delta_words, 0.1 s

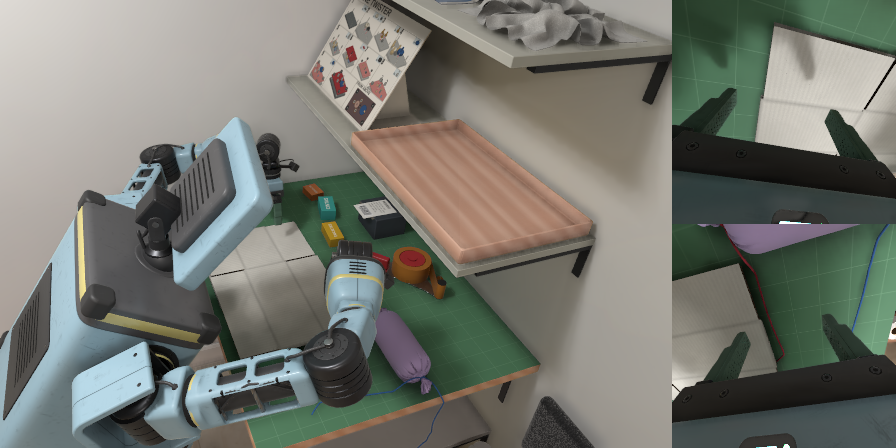R 88 935 926, -1 100 6, 40 6 -91, 90. L -123 974 1415, 8 98 -16, 38 -18 -91, 110. Base. Camera 1861, 4 58 82, 100 -7 0

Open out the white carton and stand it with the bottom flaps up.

R down 1 cw 1 L right 0 tipaway 0
